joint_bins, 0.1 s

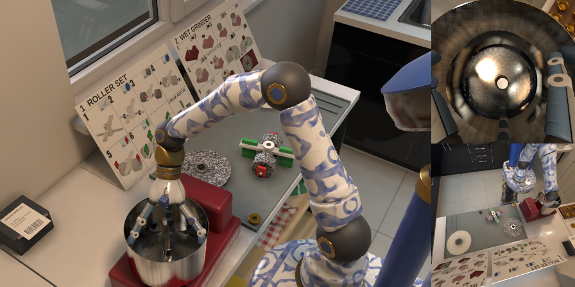R joints 19 30 26 108 21 59 -11, 440 129 1008, -24 49 -84, 97 9 -22, 142, tips 0 -103 128, 78 43 145, -84 49 140. Torso joints 588. Base. Camera -42 657 1961, 40 -62 -67, -84 -55 1

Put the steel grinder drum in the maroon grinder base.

129 126 128 128 129 130 128 255 128 128 128 128 128 128 128 128 128 128 128 128 128
